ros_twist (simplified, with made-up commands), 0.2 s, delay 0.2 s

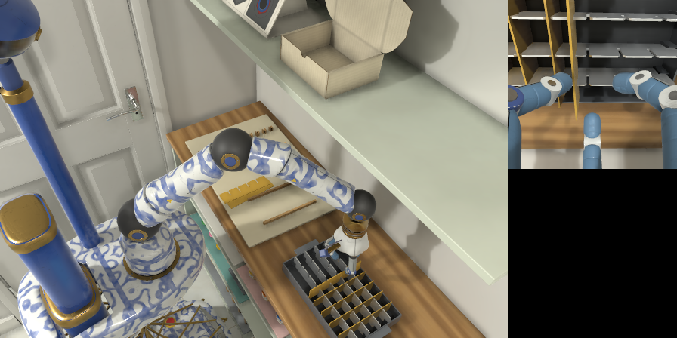R 484 -347 91, 4 2 -100, 58 82 4, 44, tips 0 -30 147, 26 15 146, -26 15 147. Base. Camera -97 -723 1126, 41 57 -72, 80 -60 -1

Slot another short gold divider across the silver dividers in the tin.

twist: {linear: {x: -0.018, y: -0.002, z: 0.010}, angular: {x: 0.12, y: -0.14, z: -1.09}}
gripper: {position: 0.045}
thumb: {thumb_x: 0.000, thumb_y: 0.000, thumb_z: 0.000}
index: {index_x: 0.000, index_y: 0.000, index_z: 0.000}
middle: {middle_x: 0.000, middle_y: 0.000, middle_z: 0.000}
cmd_vel: {linear: {x: 0.000, y: 0.000}, angular: {z: 0.00}}
